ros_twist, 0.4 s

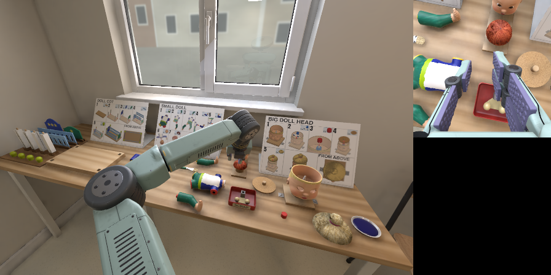R 827 119 171, 52 15 -84, 28 -96 0, 30. Base. Head 20 28. Camera 242 32 574, 83 30 -47, 34 -94 0

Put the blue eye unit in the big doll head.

twist: {linear: {x: 0.000, y: 0.000, z: 0.000}, angular: {x: 0.00, y: 0.00, z: 0.00}}
gripper: {position: 0.030}
cmd_vel: {linear: {x: 0.069, y: 0.164}, angular: {z: -0.167}}
head: {pan: 0.00, tilt: 0.00}
